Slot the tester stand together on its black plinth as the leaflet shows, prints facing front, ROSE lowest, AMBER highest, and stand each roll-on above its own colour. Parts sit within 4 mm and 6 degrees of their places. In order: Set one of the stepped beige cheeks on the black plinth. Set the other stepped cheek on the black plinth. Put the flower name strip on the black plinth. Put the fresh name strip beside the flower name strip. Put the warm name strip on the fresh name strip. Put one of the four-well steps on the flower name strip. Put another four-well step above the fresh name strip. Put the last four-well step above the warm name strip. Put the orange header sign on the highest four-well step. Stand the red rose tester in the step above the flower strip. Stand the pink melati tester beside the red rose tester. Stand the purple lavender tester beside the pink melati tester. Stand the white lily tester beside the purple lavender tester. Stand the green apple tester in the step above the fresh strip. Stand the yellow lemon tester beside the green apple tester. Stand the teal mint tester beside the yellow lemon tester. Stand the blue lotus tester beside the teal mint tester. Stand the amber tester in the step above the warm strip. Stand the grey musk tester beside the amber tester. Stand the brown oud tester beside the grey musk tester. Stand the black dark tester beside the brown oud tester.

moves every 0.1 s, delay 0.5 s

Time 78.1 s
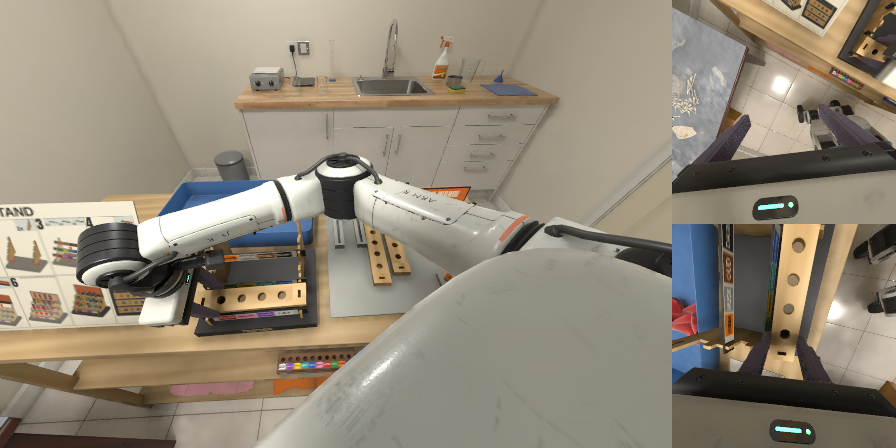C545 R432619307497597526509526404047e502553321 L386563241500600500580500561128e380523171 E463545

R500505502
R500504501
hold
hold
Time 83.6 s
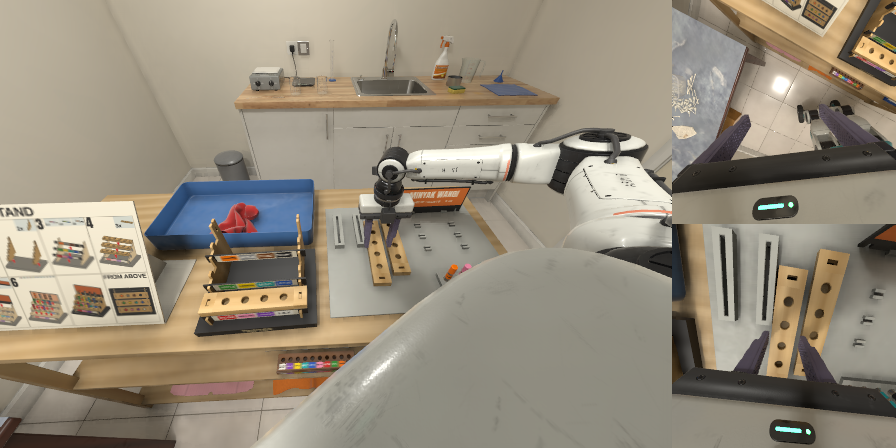C545 R530632358500600500600500504055e595545325 L386563241500600500580500561128e380523171 E463545

R500506500500500501460
R500505499500500501460
R500505499500500501460e499497501
R500504499499500501490
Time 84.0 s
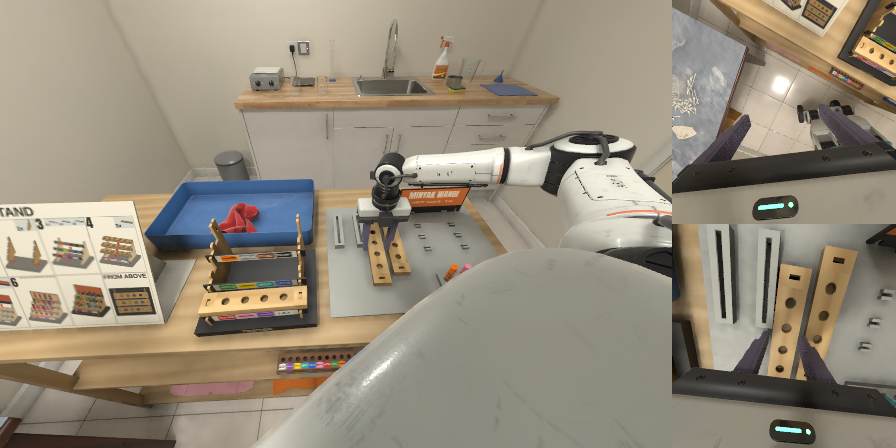C545 R529636358500600500600500504056e593547326 L386563241500600500580500561128e380523171 E463545

R500495499499500502490
R499486499500500502490
R498482498500501501470
R496485497
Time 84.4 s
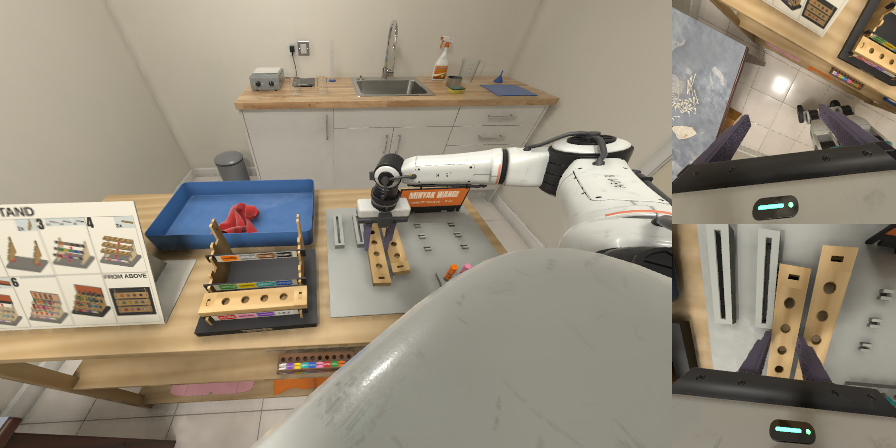C545 R529636358501600500600499504047e592546326 L386563241500600500580500561128e380523171 E463545

hold
hold
R500500500
R500500500500500500540
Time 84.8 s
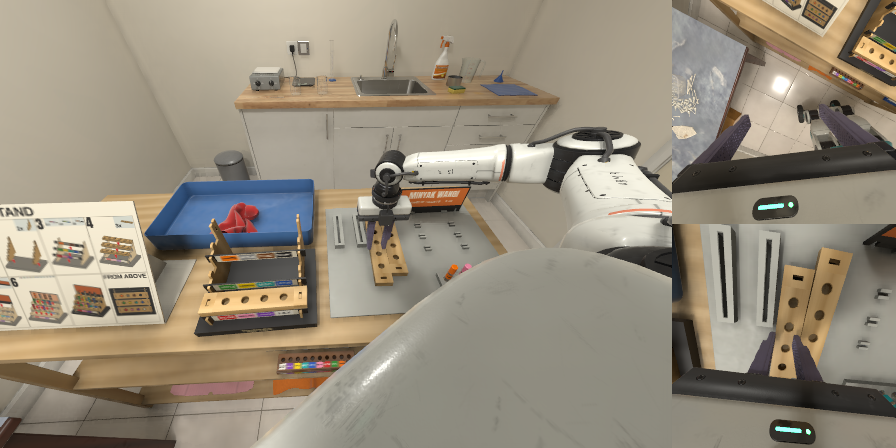C545 R528632358500600500600500504037e594544325 L386563241500600500580500561128e380523171 E463545

R500500500500500500540
R500500500500500500540
R500500500500500500540
R500500500500500500540
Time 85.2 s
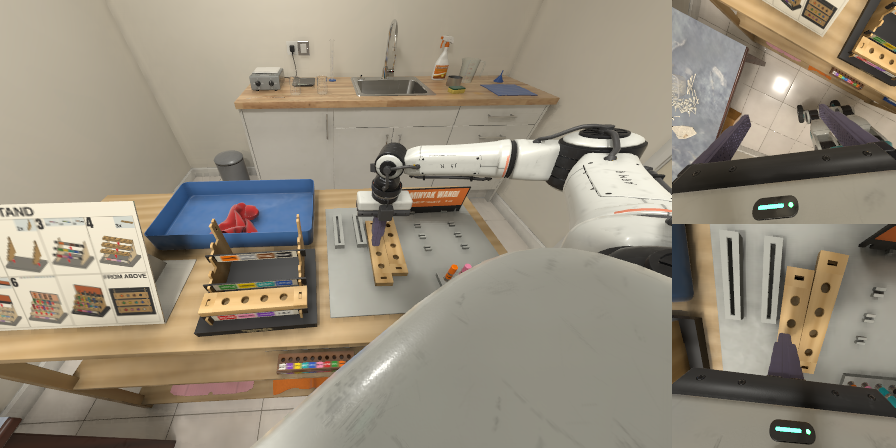C545 R528629357500600500600500503000e594544325 L386563241500600500580500561128e380523171 E463545

R500500500500500500521
hold
hold
hold
hold
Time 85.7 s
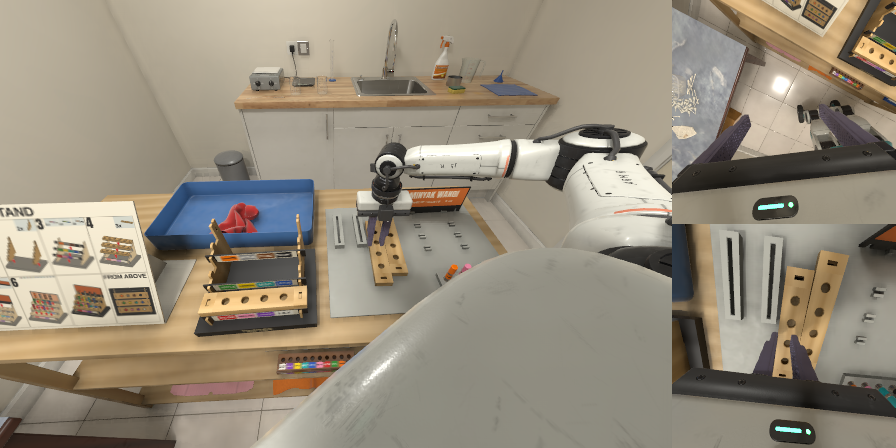C545 R528629357500600500600500503045e594544325 L386563241500600500580500561128e380523171 E463545

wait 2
R503501508500500500505
R507501518
R512502530
R516502539
R517503544
R518503546501501500500
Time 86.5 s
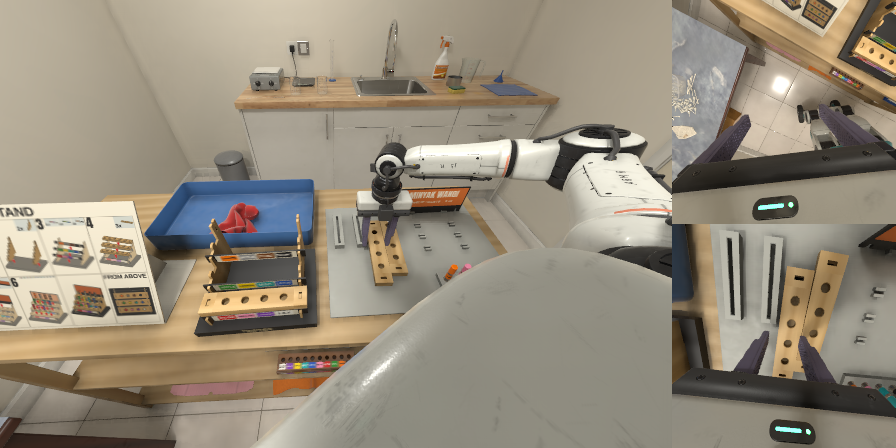C545 R528629358500600500600500503055e594544325 L386563241500600500580500561128e380523171 E463545

R517503544
R516502539
R512501530
R508501521
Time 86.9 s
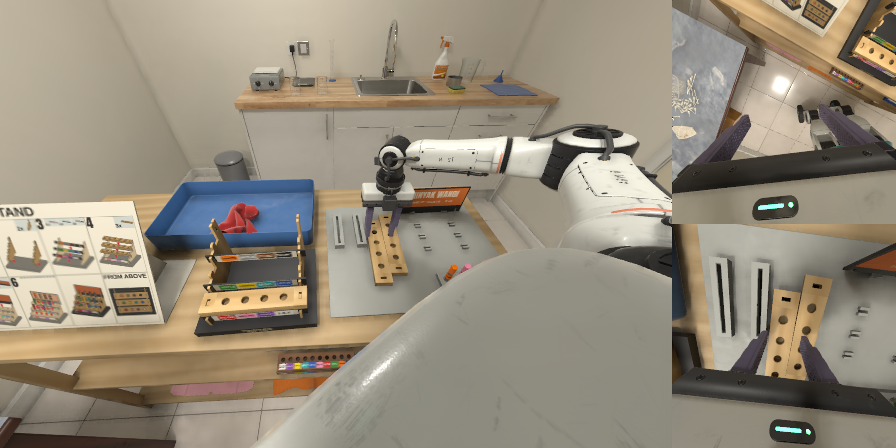C545 R533630372500600499600500503060e590545327 L386563241500600500580500561128e380523171 E463545

R504500512501500499500
R501500505
hold
hold
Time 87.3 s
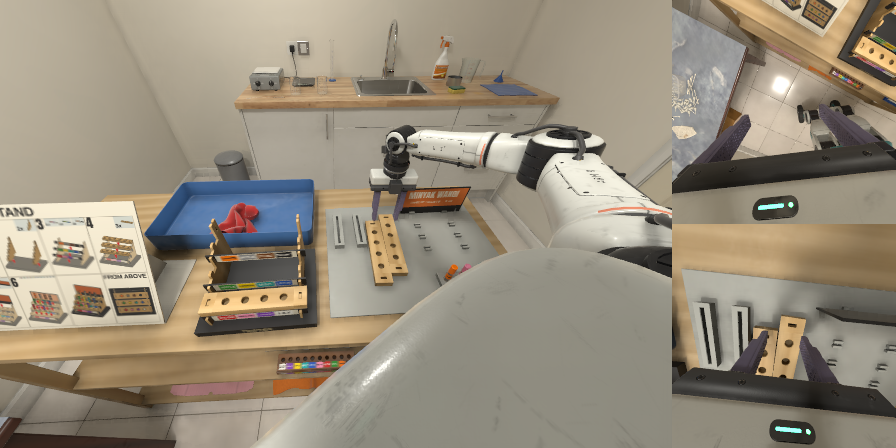C545 R541631389499600499600501502060e583547331 L386563241500600500580500561128e380523171 E463545

hold
hold
hold
R501505500
